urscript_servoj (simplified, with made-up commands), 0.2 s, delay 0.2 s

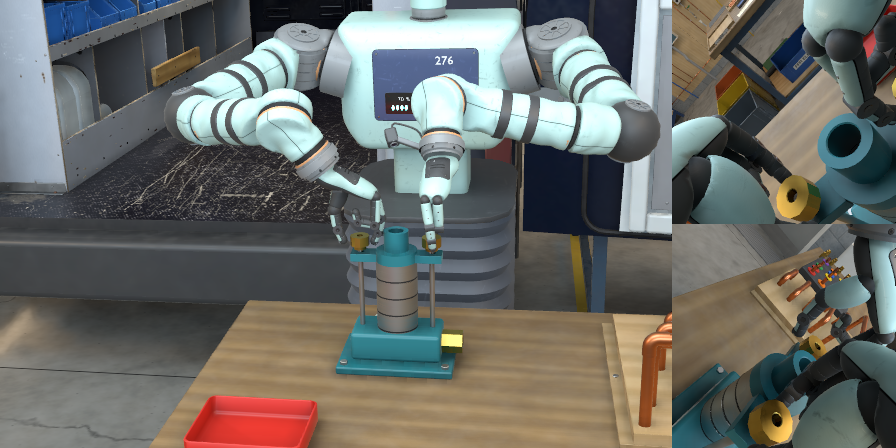R joints 74 42 -56 82 128 -85 -19, 506 -54 193, -1 0 -100, -6 100 0, 20, tips 13 16 104, 12 62 105, 5 37 59. L joints 72 36 -56 107 83 -120 118, 503 52 194, -1 0 -100, -100 -6 1, 20, tips 12 -16 104, 12 -63 105, 6 -36 59. Torso joints 302. Base. Camera 1831 192 673, -93 -20 -32, -19 98 -4
right: servoj([1.2909, 0.7314, -0.9688, 1.4387, 2.2363, -1.4802, -0.3368])
right: rq_move(191)
right: set_thumb([0.013, 0.016, 0.104])
right: set_index([0.012, 0.062, 0.105])
right: set_middle([0.005, 0.037, 0.059])
left: servoj([1.2499, 0.6288, -0.9754, 1.8739, 1.4477, -2.0980, 2.0665])
left: rq_move(190)
left: set_thumb([0.012, -0.016, 0.104])
left: set_index([0.012, -0.063, 0.105])
left: set_middle([0.006, -0.036, 0.059])
set_torso([0.302])
set_base([0.000, 0.000, 0.0000])

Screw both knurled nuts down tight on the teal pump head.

right: servoj([1.3515, 0.6067, -0.9641, 1.1960, 2.5132, -1.8267, -0.6667])
right: rq_move(186)
right: set_thumb([0.012, 0.015, 0.104])
right: set_middle([0.005, 0.037, 0.062])
left: servoj([1.4197, 0.5614, -1.1449, 1.7551, 1.7286, -2.3886, 2.7102])
left: set_index([0.013, -0.063, 0.105])
left: set_middle([0.006, -0.036, 0.062])
set_base([0.000, 0.000, 0.0002])
